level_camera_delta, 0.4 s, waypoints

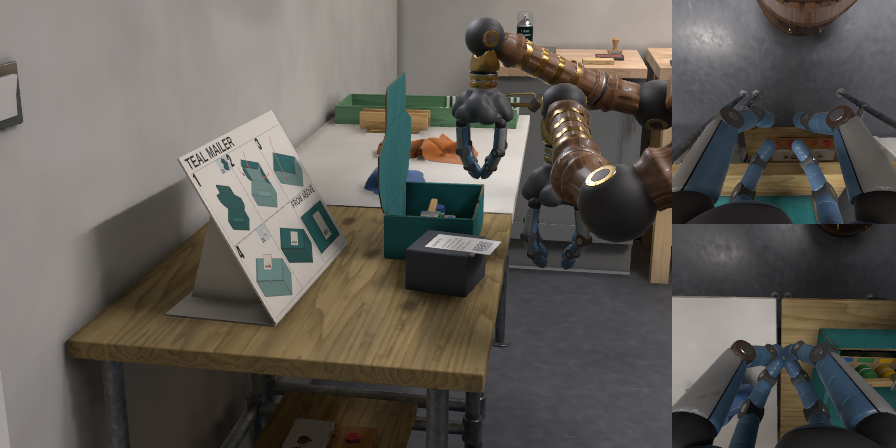R 303 503 2021, -1 100 -1, -83 -1 -55, 6, tips 0 -14 178, 12 -1 178, 1 12 178, -11 -2 178. L 400 592 1712, 0 100 1, 52 1 -86, 43, tips 0 31 179, 32 0 179, 0 -31 179, -31 0 179. Base. Camera 600, 0 29 96, 100 2 0

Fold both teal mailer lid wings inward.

R473446511490460516528t500487501i516501501m501517501r484499501 L428425474524538515493t500496500i495500499m500505499r506500499 B500500500
